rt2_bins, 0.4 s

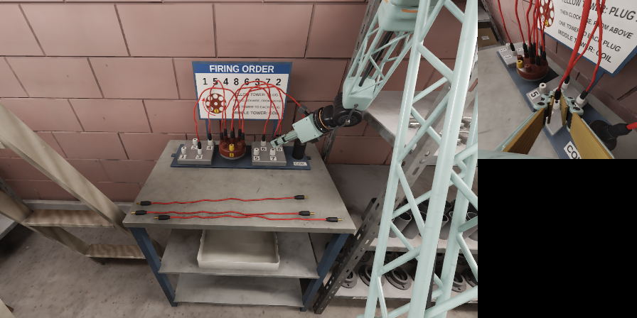R 798 -145 118, 62 37 -69, 52 -86 0, 15. Base. Head -12 37. Camera 65 192 612, 78 -17 -60, -21 -98 0

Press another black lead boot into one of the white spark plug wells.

0 128 127 116 127 127 126 255 128 128 128 128 128
